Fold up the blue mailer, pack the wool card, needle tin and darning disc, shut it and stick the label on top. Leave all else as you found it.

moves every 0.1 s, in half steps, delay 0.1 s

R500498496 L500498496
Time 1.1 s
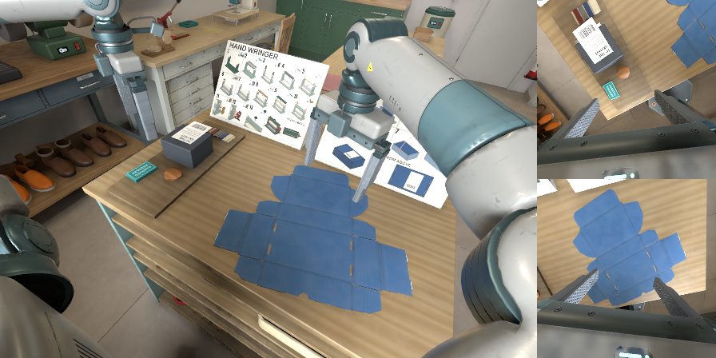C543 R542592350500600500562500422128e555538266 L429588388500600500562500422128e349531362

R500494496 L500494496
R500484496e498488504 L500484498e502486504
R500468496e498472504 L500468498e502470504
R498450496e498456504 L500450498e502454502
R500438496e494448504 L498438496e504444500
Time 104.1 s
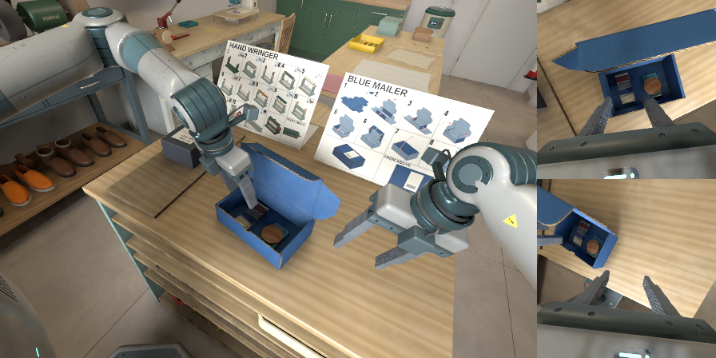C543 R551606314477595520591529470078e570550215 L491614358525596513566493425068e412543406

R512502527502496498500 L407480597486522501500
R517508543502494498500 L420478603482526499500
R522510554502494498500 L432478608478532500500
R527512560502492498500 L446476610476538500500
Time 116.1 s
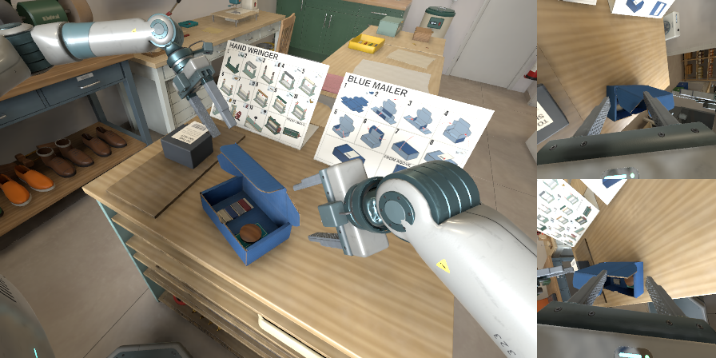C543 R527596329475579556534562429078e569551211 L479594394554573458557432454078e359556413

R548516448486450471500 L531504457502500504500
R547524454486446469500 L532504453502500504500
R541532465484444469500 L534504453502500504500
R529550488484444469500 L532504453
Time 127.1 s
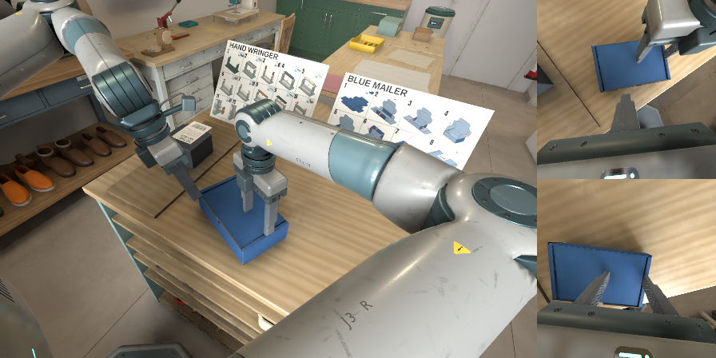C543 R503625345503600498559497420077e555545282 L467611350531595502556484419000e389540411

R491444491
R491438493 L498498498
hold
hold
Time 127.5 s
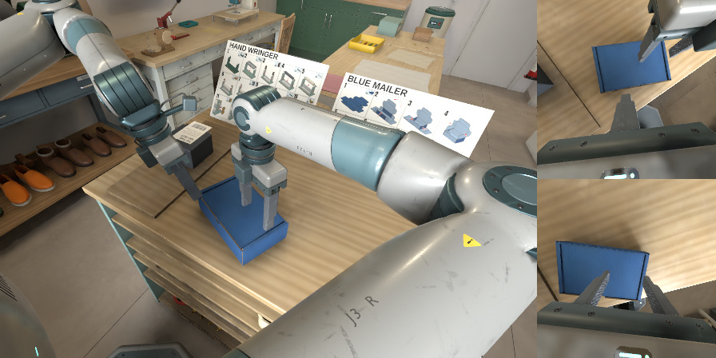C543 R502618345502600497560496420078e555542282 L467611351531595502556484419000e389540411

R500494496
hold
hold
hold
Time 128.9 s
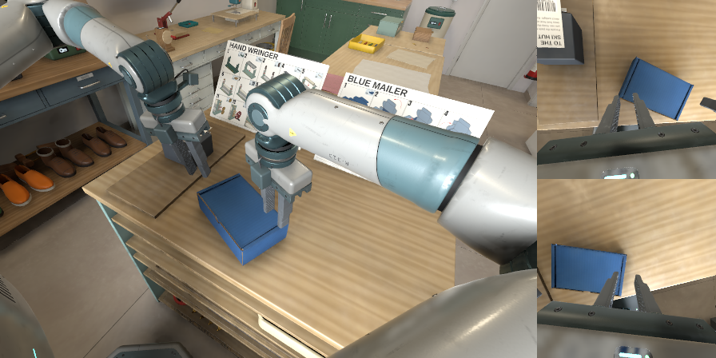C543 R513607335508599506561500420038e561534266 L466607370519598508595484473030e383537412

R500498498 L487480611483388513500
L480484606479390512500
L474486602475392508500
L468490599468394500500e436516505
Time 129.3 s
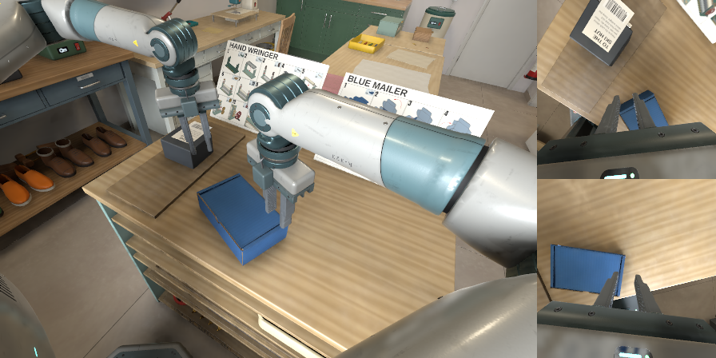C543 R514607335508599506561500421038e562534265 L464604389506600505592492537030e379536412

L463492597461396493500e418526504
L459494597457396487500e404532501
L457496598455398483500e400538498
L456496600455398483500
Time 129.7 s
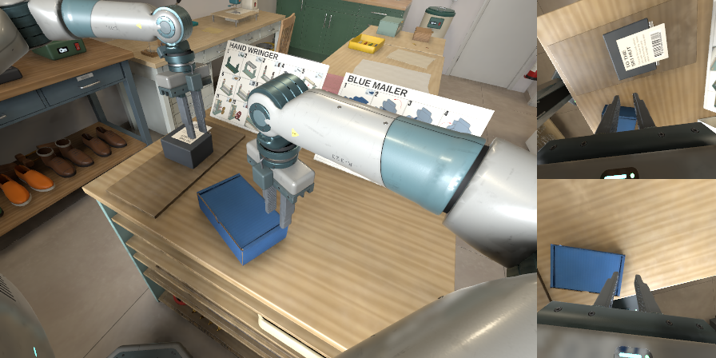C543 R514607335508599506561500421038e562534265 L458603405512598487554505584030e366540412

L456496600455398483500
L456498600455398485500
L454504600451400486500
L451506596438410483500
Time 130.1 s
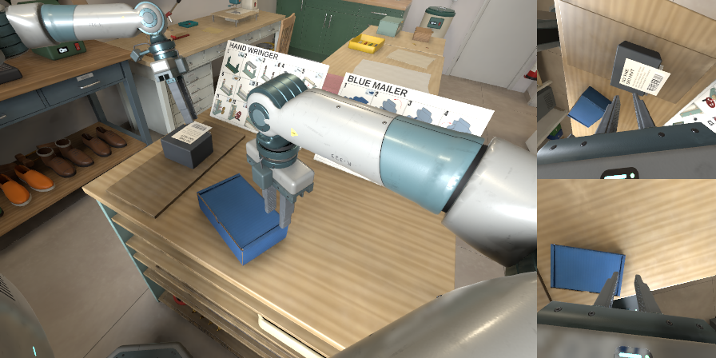C543 R513607335508599506561500421038e562534265 L450603422533591474500528596030e350546411

L447510594426422476500
L445512593417430470500
L447516592415434466500
L460528577415442464500
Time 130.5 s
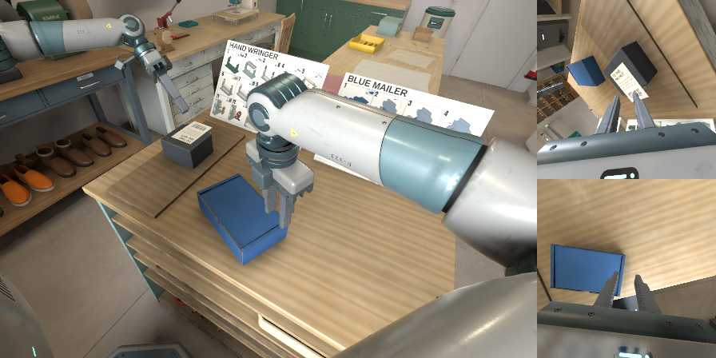C543 R513607335508599506561500421038e562534265 L442605438559569459467567567030e339555408

L474540558419452460500
L500554528431466459500e530592500
L520560502447478462500
L523546492468488472500
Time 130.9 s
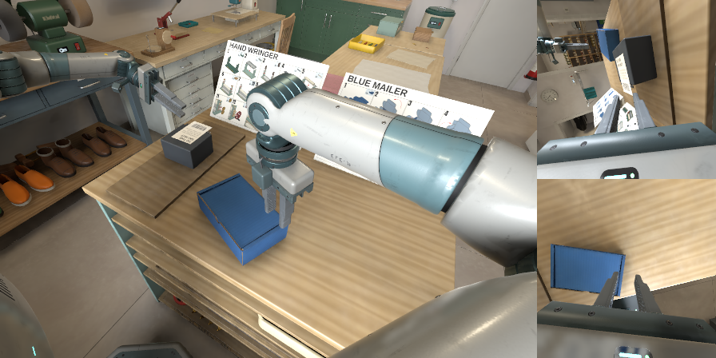C543 R513607335508599506561500421038e562534265 L438613448582533454474594521030e339569407

L515524491
L506504494
hold
hold
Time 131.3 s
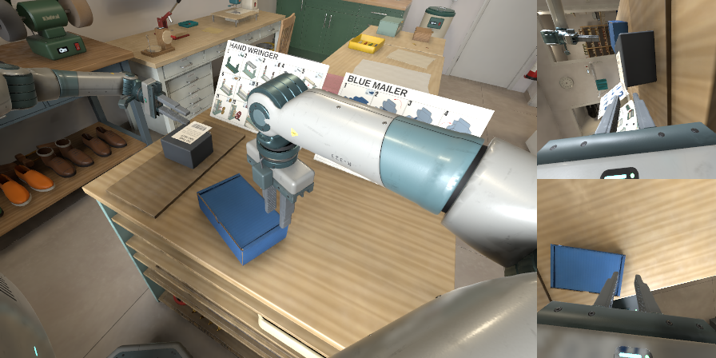C543 R513607335508599506561500421038e562534265 L440617447587520454482598510030e342577407

hold
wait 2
R502500496 L504496496
L506494494
hold
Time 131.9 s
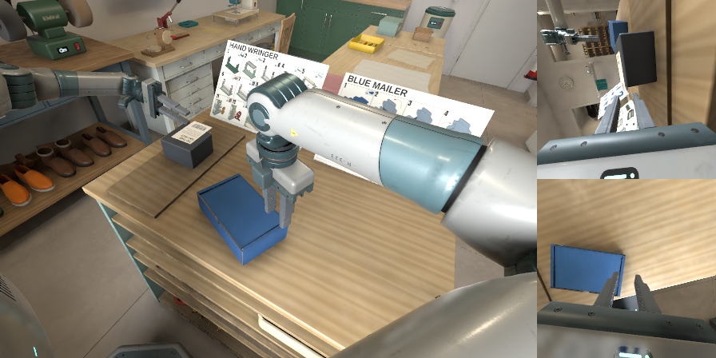C543 R513607335508599506561500421038e562534265 L440617447587521454482598510030e342577407

L502496496
hold
R500498498
hold
L506498494
L517502487
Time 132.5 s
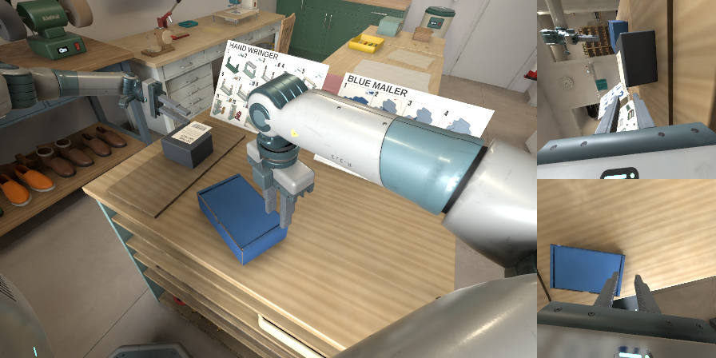C543 R514607335508599506561500421038e562534265 L441617447587521454482598510030e342577407

L529504480500502500500
L536506475
L540508473
L538508475
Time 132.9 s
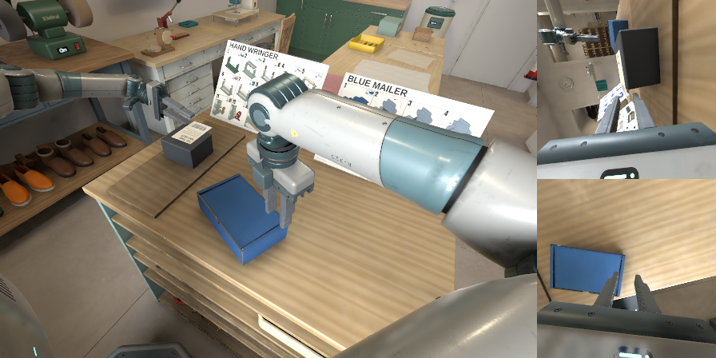C543 R514607335508599506561500421038e562534265 L445618444586521454482598510030e343577407

L532506477
hold
L509500491
hold
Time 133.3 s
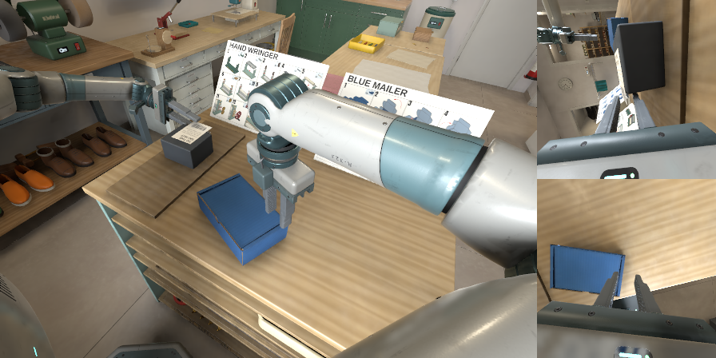C543 R514607335508599506561500421038e562534265 L450620441586521454482598510030e344578407

hold
hold
L500496496500500500470
hold
hold
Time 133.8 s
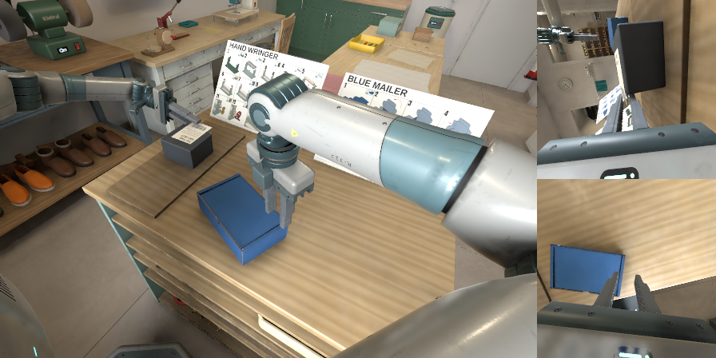C543 R514607335508599506561500421038e562534265 L451619441586520453483598510003e344578407

hold
L498496498
L498476498
L498456498
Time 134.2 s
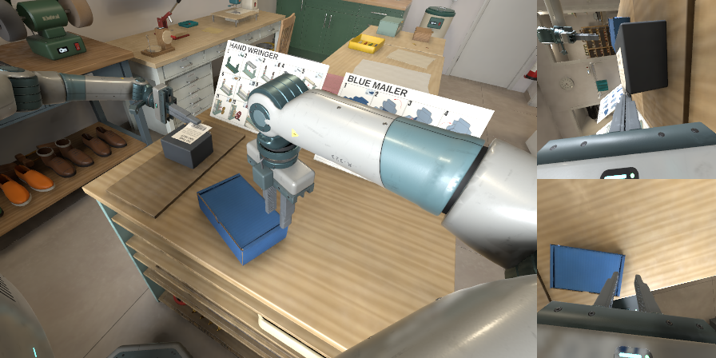C543 R514607335508599506561500421038e562534265 L451618441586520453482598509000e344578407

L498438498
L500428498
L500418496
L505412490
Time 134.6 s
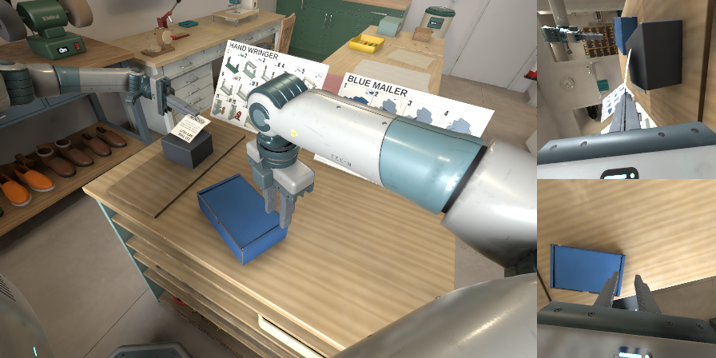C543 R514607335508599506561500421038e562534265 L450609441586521454482598510000e342574407

L512416477500504500500
L527436454500508500500
L546468424500514500500e512484505
L562494399500518500500
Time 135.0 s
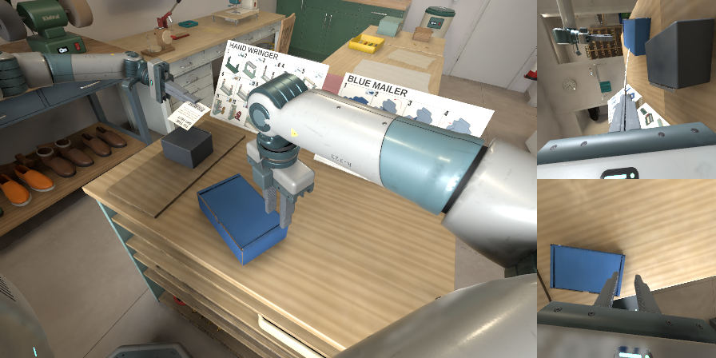C543 R514607335508599506561500421038e562534265 L453597437585521452482598511000e339569407

L573512384500520500500
L575518380500522500500
L575520378500522500500
L575518378500522500500
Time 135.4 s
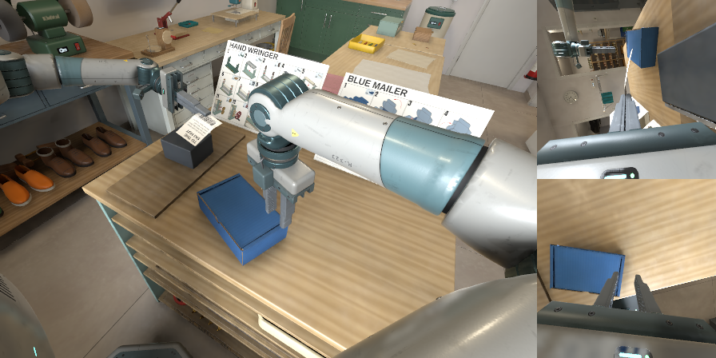C543 R514607335508599506561500421038e562534265 L465599419579521442483598512000e343569408

L573518378500522500500
L573520378500522500500e567516511
L573520378500522500500e575516510
R486498503500500502500 L573520378500520500500e577518508
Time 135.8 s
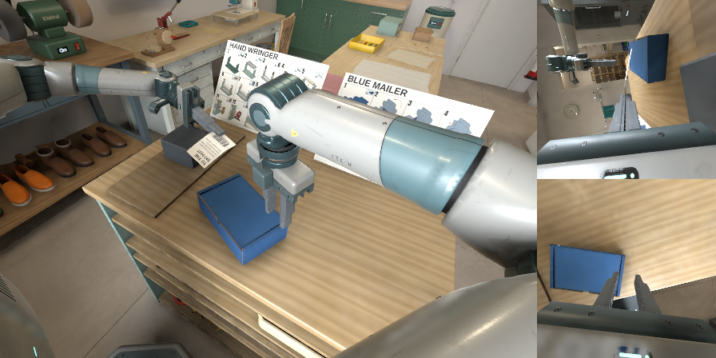C543 R514607335508599506561500421038e562534265 L478603399571521432485598514000e352572410

R455496518498500504500 L573518378502518500500e583514508
R420496534494500506500 L573518378502516502500e581516504
R393494548493500509500 L571516380504514504500e583508504
R386494553493500511500 L567516384506512504500
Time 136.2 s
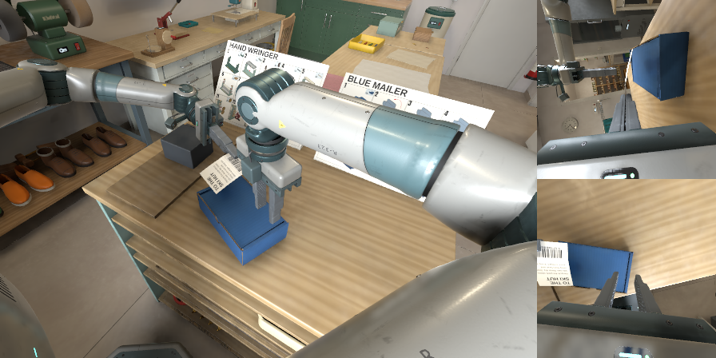C543 R506607338506600504561500421038e559533270 L490606379563522425486598516000e364575411

R391494549493500511500 L560512395506508504500
R415494537495500508500 L548506416506506504500
R447496520 L528504448
L512500475
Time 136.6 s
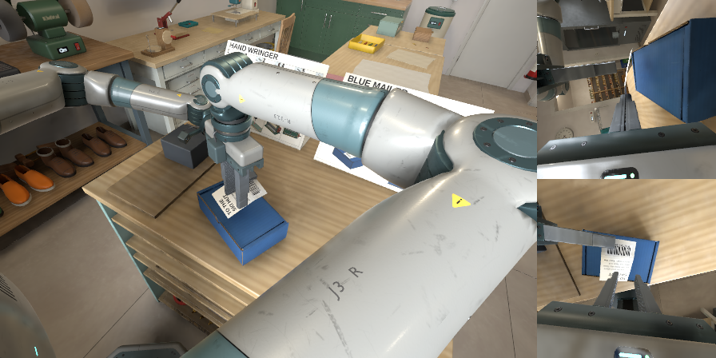C543 R489606346501600500561499421038e550533287 L500608363558525423485597520000e376575412

hold
hold
hold
hold
hold
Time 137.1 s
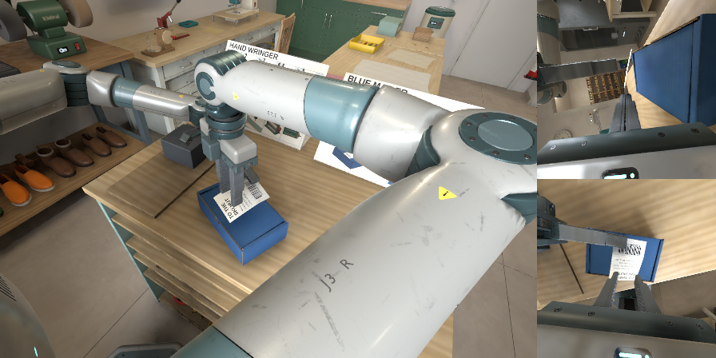C543 R487606347500600500561500420038e549533289 L501608361558526423485597521000e378575412

hold
L498500498
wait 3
L500516496
L500532494
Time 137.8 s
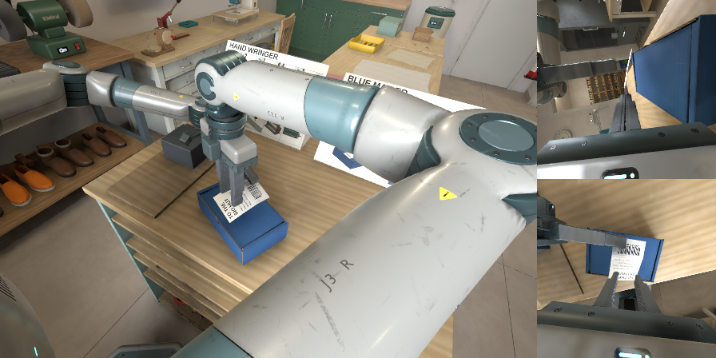C543 R487606347500600500561500420038e549533289 L501609361558526423485597521000e378575411

L499548492
R500502498 L499548492500498500500
R500528496 L500534494
R500556496
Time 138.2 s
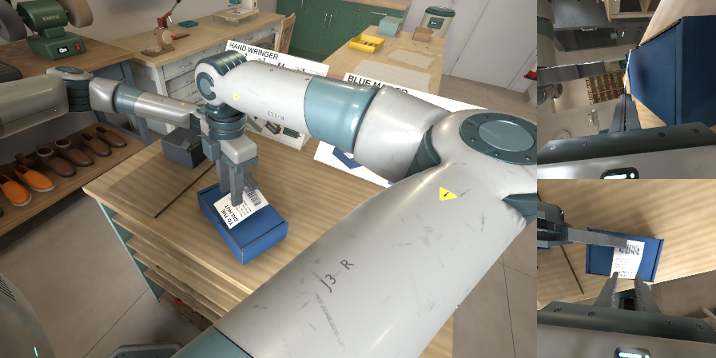C543 R487606347500600500561500420038e549533289 L501615361558526423485597521000e378579411

R500578496e506546506
R502584496
R502572496502500502500
R500558496
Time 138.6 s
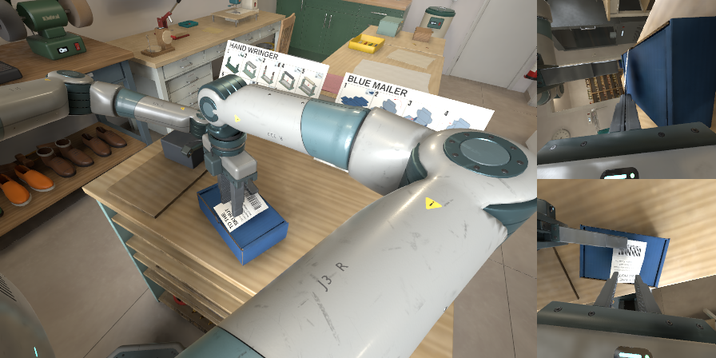C543 R487617347500600500561500420038e549540290 L501618361559526423485597521000e378580410

R500544496 L500498496
R500538496
R498528496500500500500
hold
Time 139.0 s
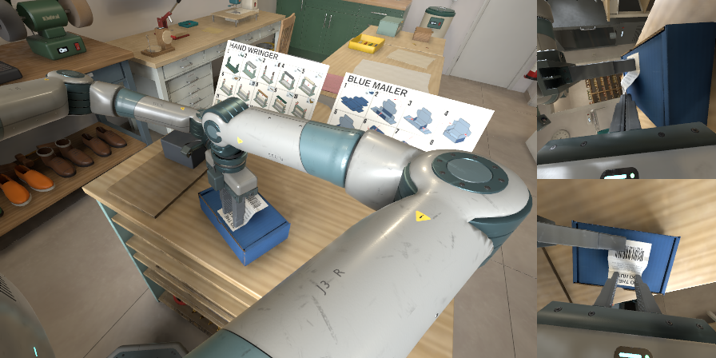C543 R488625347500600501560501420037e550545290 L500618361558526423484597521001e378580410

R498522496
hold
hold
hold
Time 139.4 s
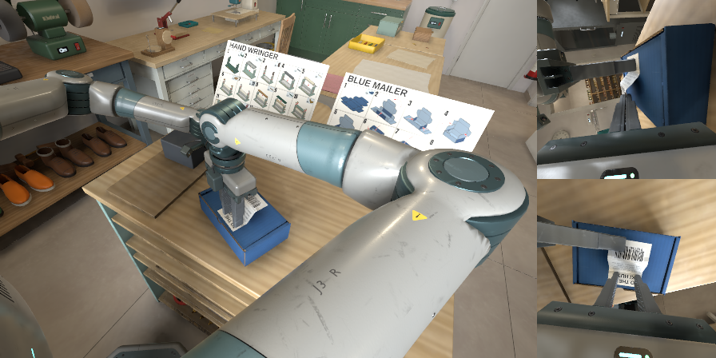C543 R488625347501600501560500420037e550545290 L500618361558526423485597521000e378580410

L502500498500500500500
hold
hold
hold
